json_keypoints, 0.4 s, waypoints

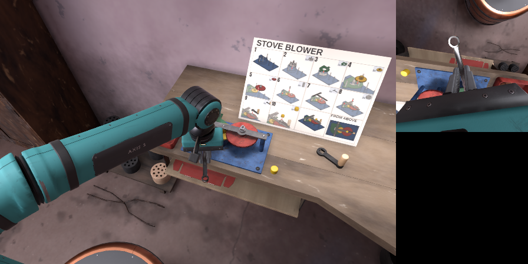R 563 -80 905, 0 0 -100, -63 78 0, 12. Camera 235 -382 1583, 45 44 -77, 63 -78 -7
{"arm": {"points": [562.9, -79.4, 1024.6, 573.3, -92.0, 904.7, 553.2, -67.1, 904.6]}}

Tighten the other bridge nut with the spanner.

{"arm": {"points": [545.5, -40.4, 1025.1, 547.7, -49.6, 905.1, 544.1, -29.9, 905.2]}}
